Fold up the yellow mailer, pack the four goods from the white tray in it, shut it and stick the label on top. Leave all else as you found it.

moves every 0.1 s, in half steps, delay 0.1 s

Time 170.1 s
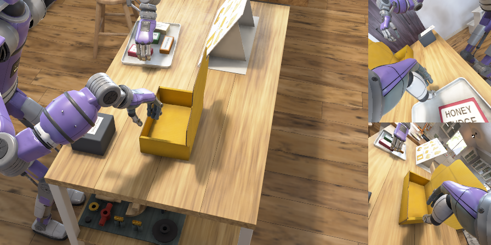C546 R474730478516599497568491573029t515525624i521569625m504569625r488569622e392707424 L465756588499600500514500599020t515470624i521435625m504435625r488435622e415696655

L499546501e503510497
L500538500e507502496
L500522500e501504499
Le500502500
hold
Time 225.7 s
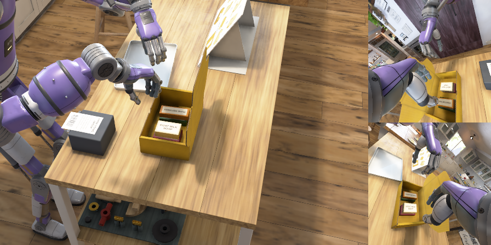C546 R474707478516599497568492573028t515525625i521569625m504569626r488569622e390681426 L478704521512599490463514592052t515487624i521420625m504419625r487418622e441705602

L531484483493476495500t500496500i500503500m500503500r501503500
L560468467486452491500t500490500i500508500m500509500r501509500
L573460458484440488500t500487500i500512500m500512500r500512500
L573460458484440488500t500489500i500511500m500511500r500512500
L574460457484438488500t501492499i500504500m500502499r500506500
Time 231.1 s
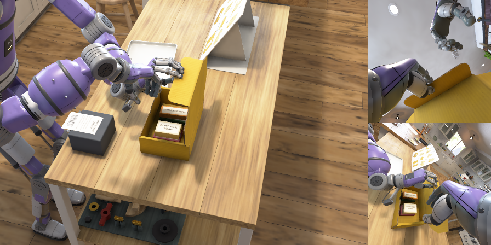C546 R474707478516599497568491573028t515525625i521569625m504569626r488569622e390681426 L500712505597497477503600499000t516460624i523447625m504447624r488447621e426723584

L511532498500500500500
L509524498
Lt502482493m500505498r500501500
hold
hold
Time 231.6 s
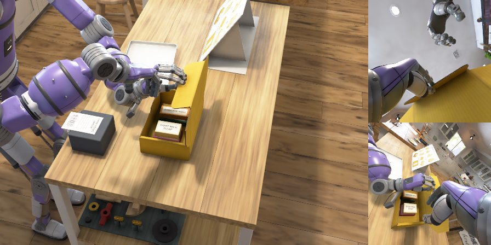C546 R474707478516599497568491573028t515525625i521569625m504569626r488569622e390681426 L502717504597495477505600499000t516461624i522448625m504447624r488448621e426723580

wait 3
R508506482517518504500t500501500i500501501m500499500r500498500 Lt501490497i498505498m500503499
R514512465532536506500t500506499i500498500m500498499 Lt500501500i500501500m500501500r500501500
R516516455539544507500t500502500i500498500m500498500r500498500 Li500499500m500499500r500499500
R516514458539544507500t500504499i500497499 L499506501t500501500i501499500m500498500r500498500
R518516457539544507500t501508498i500495499m500497499 L476502506t500502500i500498500m500498500r500497500
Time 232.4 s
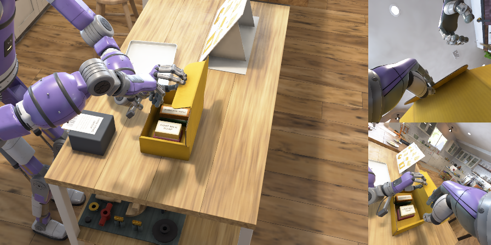C546 R477709472513598515584481551024t515528624i521567625m504567625r488567622e385684425 L502717504597496477504600499002t515463625i522446625m504446625r488447622e426723580

R518516457539546507500t500499500i500499500m499500500 L455496514498500504500t500503500i500498500m500498500r500497500
R515516460538544506500 L460494534492504518500t500508500i500491500m500491500r500489500
R515516460538544506500m500501501 L481494553486510535500t500508500i499488499m500488500e484508580
R513516458538544506500 L504496567481514547500i498489499m500489500r501491499e489498589
R515516460538544506500 L521498568479514551500i499496500r501493499e492490586
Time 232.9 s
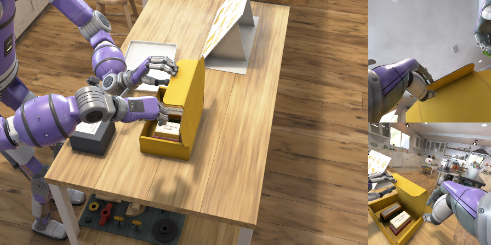C546 R481712462519588543597476505023t515528624i521566625m504566626r488567622e378688423 L495716512595511472487599492022t515471625i522434625m504434625r487434622e422726592

R515518460539544507500 L528498569478514553500i499501501m500501500r500496499
R516518461539544507500 L529498568476516554500
R520520463539544507500e490508501 L531498569476516554500m500504500r499502500
R528520466538544506500 L531502569476516554500m500505500r500504500
R547520474532538506500 L531502567476514554500r500504501e515442579
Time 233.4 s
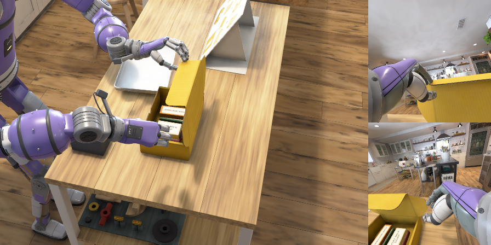C546 R486716452535571561591489460023t515528624i521566625m504566626r488567622e373691423 L501717529576546454441578479025t515473625i521433626m504432626r488429621e421721614

R563520483527532505500 L532502568476514554500i500501499m500501500e517428582
R571514498515520502500 L531500567476516554500r500502500
R566508507506508500500 L531500567478516556500m500499500
R542508508 L534502567478516556500
R517502504 L538504560478516553500e521406543
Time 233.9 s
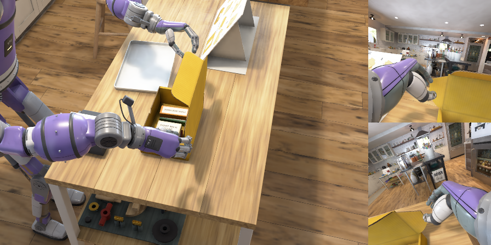C546 R502720450545561565582500443023t515528624i521566625m504566626r488567622e384696429 L508718546540563433409534478024t515473625i521434625m504434626r488433621e425703634

L552506539481514547500e535418514
L567508517484510539500e548442481
L570508488490506522500e552472456
L562506470e546494447
L535506473
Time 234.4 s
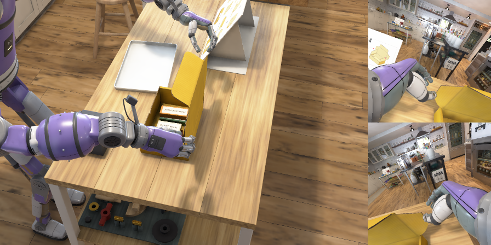C546 R503720451545562564582500442023t515528624i521566625m504566626r488567622e386696430 L523720551512561422401501485024t515473625i521434625m504434626r488433621e434685635

L513504488
hold
hold
R504500513 L496502484
R506500527 L493502471499500501500
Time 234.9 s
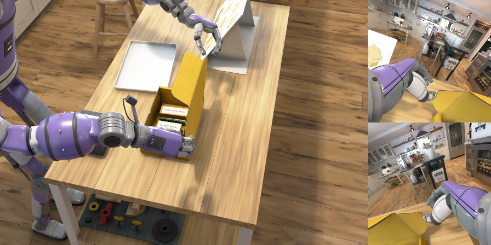C546 R503720451545562564582500442023t515528624i521566625m504566626r488567622e386696430 L526720548513561422401501484024t515473625i521434625m504434626r488433621e438686630

R508502536 L489502464
R507500537 L490500466
R507500537 L489500464
R507500531 L492500467
R505500523 L494500478
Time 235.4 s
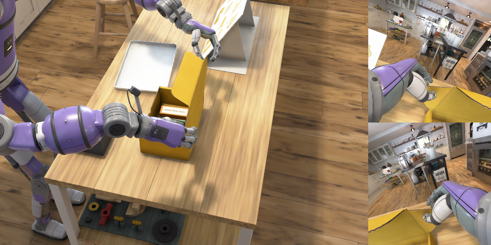C546 R505720460545562564582500442023t515528624i521566625m504566626r488567622e388698433 L523720539512561422401500485024t515473625i521434625m504434626r488433621e439689626

hold
hold
L500500500
Rt500502500i500498500m500496499r500497500 Lt500497500i500502501m500504500r500502500
Rt500504500i500496500m500494499r500495500 Lt500495500i500504501m500506500r500504500
Rt500504500i500496500r500495500 Lt500495500i500505500m500506500r500504500
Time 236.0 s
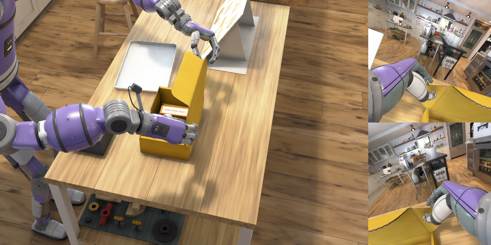C546 R505720462545562564582500442021t515529624i521565625m504564625r488565622e389699434 L523720537512561422401500485021t515471625i521434626m504436626r488434621e440690624

Rt500504500i500496500m500496500r500495500 Lt500495500i500507500m500506500r500504500
Rt500503500i500496500m500496500r500495500 Lt500495500i500507500m500506500r500504500
Rt500503500i500496500m500496500r500495500 Lt500495500i500507500m500506500r500504500
Rt500504500i500496500m500496500r500494500 Lt500495499i500507499m500506499r500504500
Rt500499500i500496500m500496500r500499500 Lt500497499i500503499m500501499r500501500
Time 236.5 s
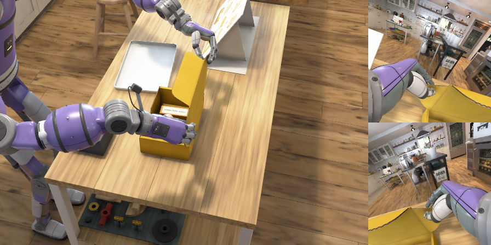C546 R505720462545562564582500442009t515534624i521558625m504557625r487558622e389699434 L523720537512561422401500485005t515465625i521445626m504445626r488440622e440690624

Ri500495500m500496500 Lt500491497i500505498m500502498r500501499
Ri500495500m500496500r500501499 Lt501484495i499506497m500504498r500502499
Rt500501500m500499500r500498499 Lt501484494i499507497m500505498
Rt500507498i500498498m500499499 L501500501500498500500t502484494m500506497
Rt501514496i500496497m500498498 Li500507497
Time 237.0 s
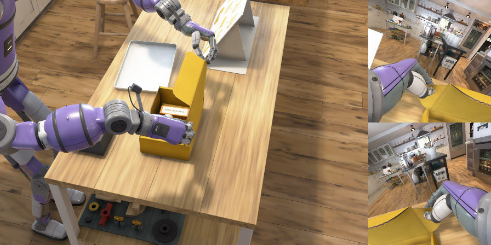C546 R505720462545562564582500442004t515533624i521552625m504553625r487557622e389699434 L523720537512561422401500485000t515462624i520449624m504446625r487441621e440690624

Rt501512496r500498499
Rt501510497m500497498r501497499
Rt501511497i499496499m500496498 Lr500502499
Rt501512496i499495498m500495498
Rt501513496i499494498
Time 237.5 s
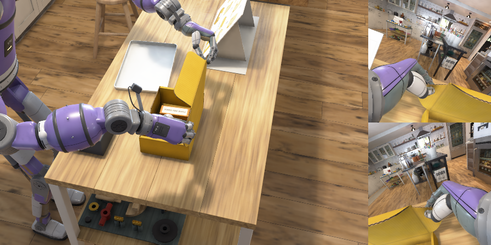C546 R505720462545562564582500443000t515537624i521551624m504553625r488557622e389699434 L523720537513561422401500484000t515462624i521449624m504446625r487442621e440690624

Rm501494498r500497499
Rt502514496i500494498
R499502499500502500500t502514495i500493497 L499500501500498500500
R494502503501516501500 L492500500500484500500
R488502508501530501500 L486502499500470500500
R484502509500538500500 L483500499500462500500e491534490
R485502511500540500500 L483500499500460500500
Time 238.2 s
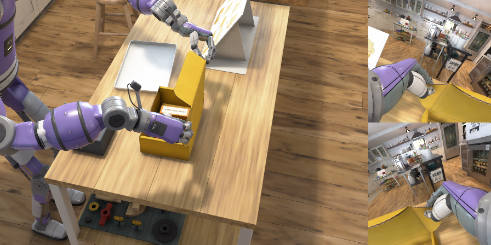C546 R504720462552562560575500434000t515537624i521550624m504553625r488557622e388701434 L522720537521561424404500474000t515462624i521449624m504446625r487441621e438694624

R487502512500540500500e500536527 L483502496500460500500
R488502514500540500500e507532531 L482502495500460500500
R485502516500540500500t502515495i499495498m500494497r500495498e512532537 L479500492500460500500
R483502520501540501500e518532543 L476500489499462501500
R483502529501540501500e523532549 L474500483499460501500
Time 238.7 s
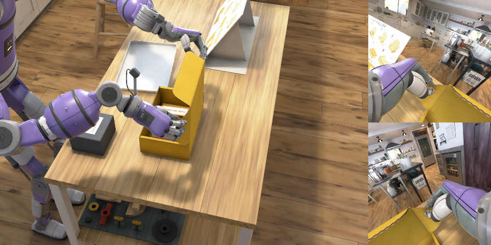C546 R501720464569561537548499412000t515537624i521550624m504553625r487558622e388711441 L518720537547561436419501441000t515462624i521449624m504445625r487440621e437702617

R483502535500540500500e529528555 L470502476500462500500
R482506546501534499500 L465504464500466500500
R481508553502528496500t502513495i500492497 L459508458499472499500
R474518548502518493500 L455518468495482494500t501487496i499510496m501506498
R466530537503510489500t500512496i499489496r500500501 L454528482493492490500
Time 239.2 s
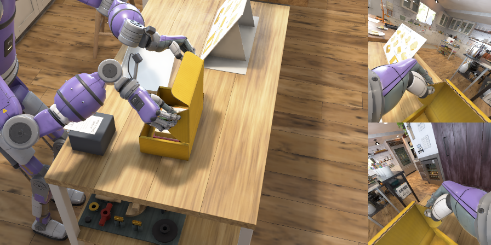C546 R496720471579560513516500401000t516539624i521552625m504552625r487553620e393718455 L510721532566560454443500418000t516460623i521447625m504447624r487443620e438709601

R459538526502502487500i498491496m500497498 L452538495493498490500t500487495m500503499e475528512
R459544521502498487500 L456544499493502490500
R461548517502498487500t498513495m500499499r500499500e448524493 L459548502493504490500e461536519
R461552517503498486500t497512495i500489496e448520493 L459550502492504488500e448544517
R465552513503498486500 L464550503492504488500e444546513
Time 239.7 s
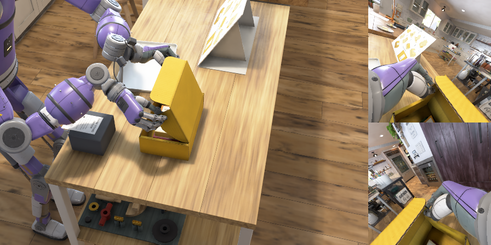C546 R486728477586549510511500401000t517538624i520553625m504551624r487553621e383726457 L499728532574549454447500415000t517461624i521447625m504448624r487443620e431717603

R468554513502496487500 L467554503493504490500e441544510
R477556510502496487500 L474556502493504490500e443538509
R483556508502496487500t498513495i498490496m501498500r500499500 L480554502493504490500e449532506
R490540507 L487540501495504494500t499486495m501502500e466520504
Ri498488495 Li499512495m501502499
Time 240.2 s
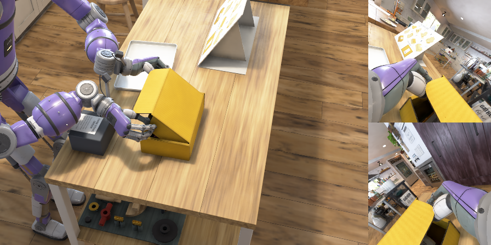C546 R478740478592536511512500401000t516538624i522552625m504551624r487552621e370730456 L491740534579536450446500416000t516461624i521447625m504448625r487443620e416727607

R501508507501498501500
hold
Rr500499500
Lt500489496i499509496m500502499
Lt500496499i500503499m500501500
Lt500501500i500499500m500499500r500499500
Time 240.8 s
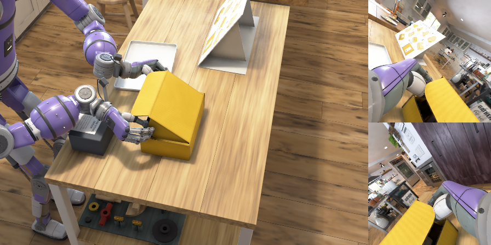C546 R477742478593535512513500401000t516538624i520552625m505552625r487550621e369730456 L491742535579535449446500416001t516462624i522446625m504447625r487443620e415728607

Rr500499500 Lt500501500i500499500m500499500r500498500
Lt500502500i500498500m500498500r500497500
Lt500503500i500498500m500497500r500497500
Lt500506500i500494500m500493500r500494500
Rt498512496r500499500 Lt500513500i500487500m500488500r500489501
Lt499520499i499484500m500484500r500488501
Lt500523498i499485500m500485500r500487501
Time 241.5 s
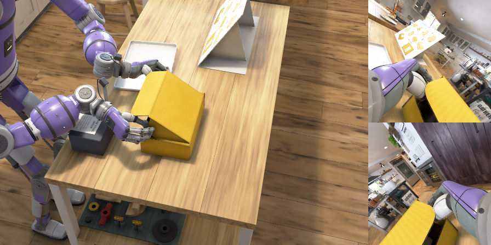C546 R478742478593535512513500401000t516538624i520552625m505552625r487549621e369730456 L491742535578535448445499416015t515468624i522439625m504439625r487435621e415728607

Rr501498499 Lt500519498
L500502494t500513499r500496500
Lt500506500r500500499
Lt500501500r500501500
Rt498513495r499500500 Lt500497501
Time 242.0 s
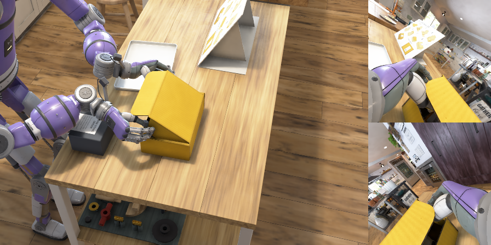C546 R478742478593535512513500401000t515538624i520552625m505551625r488548621e369730456 L490742534578535448445499417055t515494623i521424625m504424625r487423621e415728607

Lt500495501
Lt500495501
Lt501495500
Lt501495500
Lt501496500
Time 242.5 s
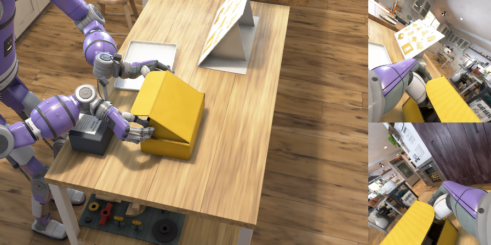C546 R478742478593535512513500401000t515538624i520552625m505551625r487548621e369730456 L490742534578535448445499417049t515488624i521424625m504424625r487423622e415728607

Lt501497500
Ri500487494r501499500 Lt500498501
L497500500
L476500509e473514506
L454496521504500502500e455516522
L451482542517510498500
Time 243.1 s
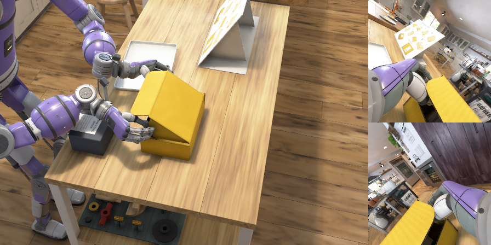C546 R478742478593535512513500401000t515537624i520551624m505551625r488548621e369730456 L488742535578535448445500417044t515483625i521424625m504424625r487423622e412729608

R501502504 L463464555531520496500
L482454552544528495500
L496444534551532494500
L502438509553534493500e541438554
L505436487553536495500e549442533
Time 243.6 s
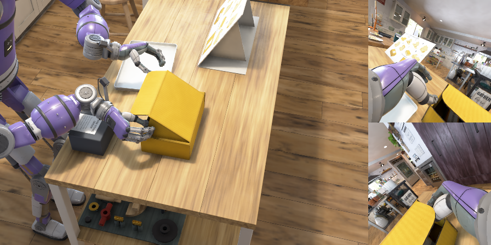C546 R478742478593535512513500401000t515537624i520551624m505551625r488548621e369730456 L480733546570549447431525432044t515483625i521424625m504424625r487423622e411721626

Ri500489495m500499499 L504440472553536495500e550452511
L502446458551534494500e551462494
L497456440553534493500e557472470
L494470422554536494500e559482449
L487488403554536494500e560490426
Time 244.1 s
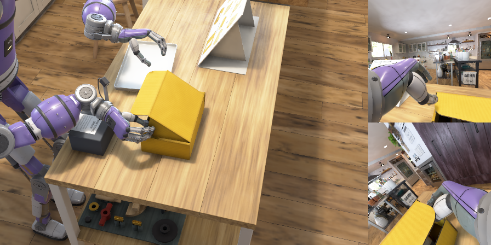C546 R478742479593536512513500401000t515537624i520551625m505551625r488548621e369730456 L480719537557569456418552476044t515483625i521424625m504424625r487423622e425710627

L484498390553534495500e561492407
L481510384551534494500e557490396
L482516392547532495500e544488403
L488514433530520497500e525490439
hold
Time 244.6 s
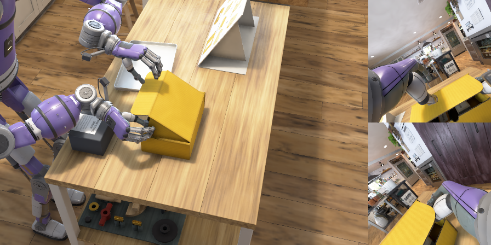C546 R478742479593536512513500401000t515537624i520551624m505551625r488548621e369730456 L476720510551583476422556527044t515483625i521424625m504424625r487423622e439707603

L501502501
hold
Rt500510496i500492496m500499500
Rt500503499i500497499m500499500 L501508501
Rt500499500i500501500m500501500r500501500 L506516503
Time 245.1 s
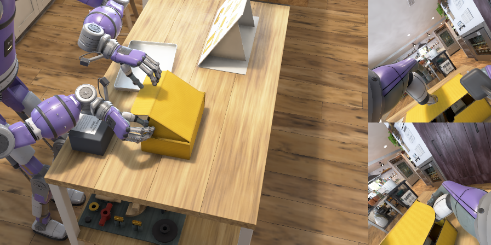C546 R478742479593536512513500401000t515537624i521551624m505551625r488548621e369730456 L475720507550584478423555532044t515483625i521424625m504424625r487423622e440706601

Ri499501500m500502500r500502500 L507518505
R496500501t499499500i500502500m500503500r500503500 L507518505
R473498503t499498500i500502500m500503500r500503500 L507518505
R450496502497498503500t500494500i500507500m500507500r500507500 L506516503500502500500
R448488488491486511500t500489500i500513500m500513500r500513500 L503510500
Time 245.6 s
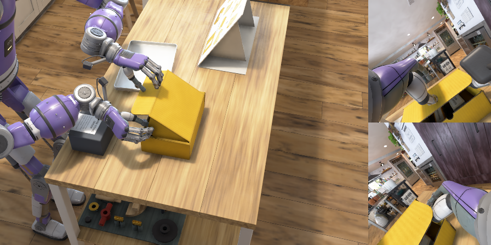C546 R475742479592536513513500401005t515534624i520554625m505554625r488551621e367730456 L477725508550584478423554532044t515483625i521424625m504424625r487423622e439708602

R460480474482470522500t500485500i500517500m500517500r500516500e468450418
R482476465475460529500t500483500i500518501m500518501r500517501e485426403 Lt500500499
R499478463473454533500t500483500i500518501m500517501r500518501e500414405
R514482471473452533500t500487500i500514500m500514500r500514501e513414423 L501500501
R524488478472452534500t500494500r500513500e527420440 Lt500501500
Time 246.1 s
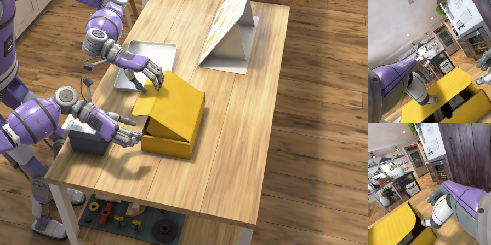C546 R467738474578556527540489409050t515513624i520578626m504578626r488574622e361717437 L477726508550584478423555533043t515482624i521424625m504424625r487423622e439708603

R536494486472454534500e543432461
R543502493473454536500
R548504497473454536500 Lt500501501
R551502500472452534500
R551504502472452534500
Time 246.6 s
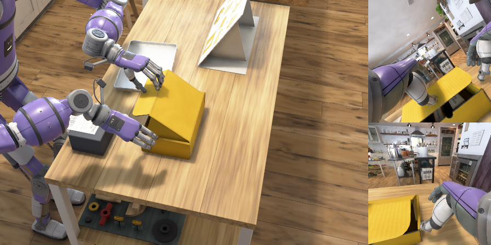C546 R475739471541584535577488437064t515507624i521586625m504587625r488587622e373700427 L477726508550584478423555533044t515482624i521424625m504424625r487423622e439708603

R549510507473454533500
R540524517479466525500
R527536527487478515500
R513540523
R505530512499498501500 L501502499t499501500
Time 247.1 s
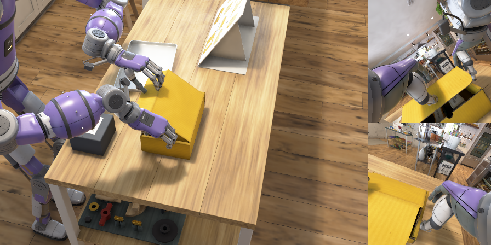C546 R485744474508596526595500469064t515507624i521586625m504587625r488587622e391694432 L477726508550584478423554533044t515483625i521424625m504424625r487423622e439708603

R498518504 L513508496
R499508501t501500500 L524516494
L530526494t500499499
L527532494
L523534495e499504496
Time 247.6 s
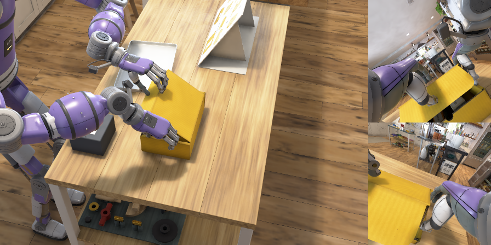C546 R485747475507597525595501470064t514507624i520586625m504587625r488587622e392696434 L481729507550584478423554533046t515485625i521424625m504424625r487423622e438708602

R499508501 L519536497t500498500e499504496
L510538499
Rt502500500 L500542500
L491542502
L490536504r500502500
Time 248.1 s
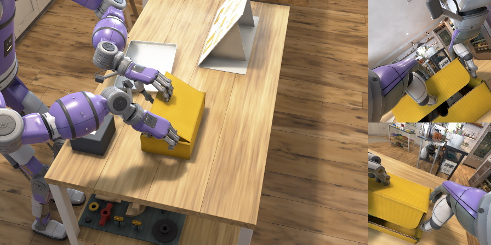C546 R485747475507597525595501470064t514507624i520586625m504587625r488587622e392696434 L484738507550584478423554533045t515484624i521423625m504424625r487423622e437711602

Rt502499501 L494526503t501494500i500503500m500502500r500505500
L499514501t501490499i500504500
hold
Lt500491499r500501500
L500506500503500503500
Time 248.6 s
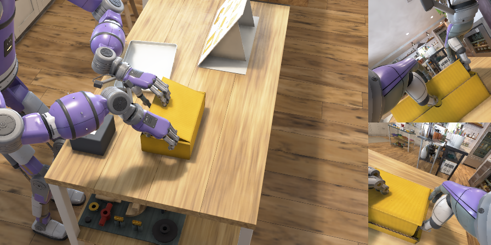C546 R485747475507597525595501470064t515507625i520586625m504587625r488587622e392696434 L482743507550583478423555533047t515485624i521423625m504423625r487427622e435713602

L496510501506498513500
L491514502510498526500m500503499r500502500e515486492
L489516502513500532500t500495499e519480491
Rt501499500 L487520501514502530500t499500500i500502500
R499508501499500499500 L489524499511500527500t500505501i500499500m500501500r500495500
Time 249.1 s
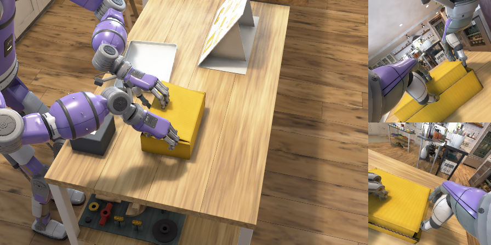C546 R485747475507597525595501470064t515507625i520586625m504587625r488587622e392696434 L480745508538591484416541535039t515477624i521424625m504423625r487428622e437711601

L492526500510500523500
L496518501505500514500
hold
Lt500501500
Lm500503500
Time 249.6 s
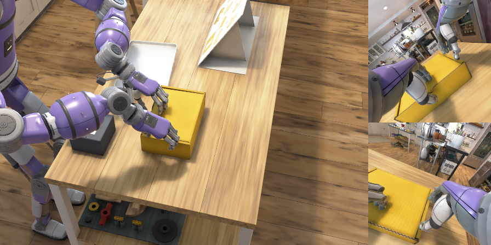C546 R485747475507597525596501470065t516507625i520586625m504587625r488587622e392696434 L478750508523597490411525538044t515482624i521424625m504422625r487424622e438710598

R497504503t500501499i501496500m500497500r500498500 L501496501t500496500i500503500r500503500
R497478503t500507499i501491500m500492500r500492500e502486493 L501472501t500491500i500508500m500509500r500509500
R493450504499500496500t500512500i500487500m500488500r500489500 L507444505t500488500i500512500m500512500r500512500
R471438518490498480500t500512500i500488500m500488500r500488500 L520436522501498501500t500489500i500512500m500512500r500513500
R442452537482496465500t500511500i500489500m500488500r500488500 L538450544t500489500i500512500m500512500e517460536
R418474550475496452500t500509500i500496500m500495500r500494499 L554470565503498503500t500496498i500502499m500501499
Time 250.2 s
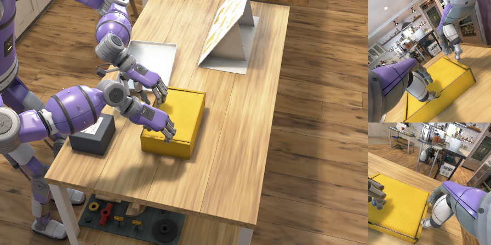C546 R483739477512597522596495471041t515518624i521573625m504575625r488576622e390693431 L479741510522597490411524538021t515471625i521435625m504434625r487436622e441706600

R408492559474494445500t500502500i500496500m500496500r500495499 L564486577501496504500t501484495i500509497m500505498r500504500
R402502565474492442500t500502500 L568496581501496504500t500498500i500503500m500504500
R401502563474492442500i500499500m500499500e433562515 L567496580501496504500t501494498i500504499m500503499
R396502567477494448500t500510498i500496499m500498499e439560523 L566496581501496504500t502485493i499510496m500505498e493470549
R393500570479494454500t499500500i500501500m499500500e443560530 L566496581501496504500t500504501i500498500m500499500e494470544
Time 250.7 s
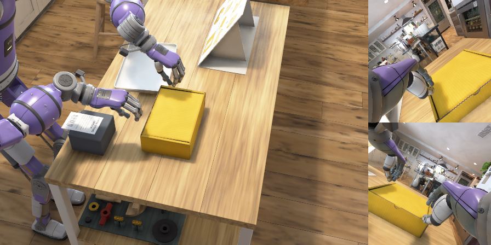C546 R461735490556583502582445483027t515525624i521567625m505567625r488568621e372706430 L495737529519598492409520535001t516460623i521444624m504442625r487443622e441698614

R396500567483496464500t500506499i500496500m500498500e449556536 L567498580500496503500t499504502i500499501m500500501e494472538
R401502563487498474500t500498501i500501501m500500501e454550536 L566498578501496504500t500506502i500498501m500498501e496476531
R405500562492498483500t500503500i500498500m500499500e461544538 L567496580503496503500t501493498i500505499m500502500e496476525
R417500554t500497501i500502500m500501500 L566496578503496503500t500502501i500498501m500499501e498478518
R446500536499500496500 L567498582503494503500t500494498i500502499m500501499e499480514
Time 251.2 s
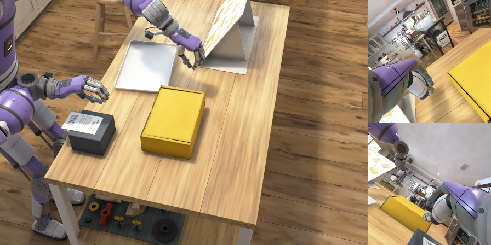C546 R436734507578563494562422495021t515529624i521565625m504566625r488567621e360719439 L513736550515599494407516532000t516459622i521445624m504443624r487443622e440691624

L563498575500494503500t499505502i500498501m500500501e502482509
L540498547t500499500i500501500m500501500
L515500516t501494498i500504498m500502499
Lt500503501i500499500m500500501
Li500497501m500499501
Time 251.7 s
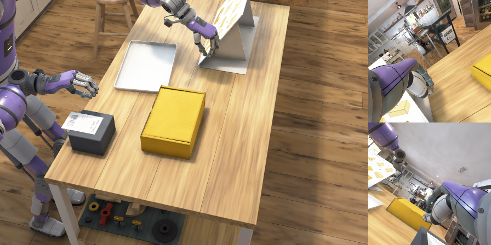C546 R429734512579561494561421495024t515527624i521566625m504567625r488567621e357722442 L525735565513599495405514529000t515458622i521446624m504444624r487443622e440687626

L499500499
Lt500503501
B496497495
B486491482
B472484464
